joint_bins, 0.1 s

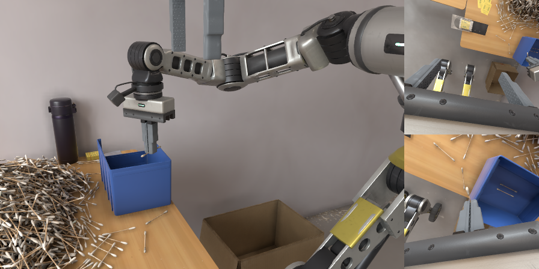R joints 50 55 -41 93 69 -105 -12, 458 -354 169, 0 0 -100, 62 -79 0, 1. L joints 124 -8 -105 50 -52 98 -124, 466 -65 419, 0 0 -100, 0 -100 0, 110. Torso joints 206. Camera 644 377 453, -37 -87 -32, -92 40 0

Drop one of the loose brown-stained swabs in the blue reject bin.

128 130 129 115 127 132 116 1 128 128 128 128 128 128 128 255 128
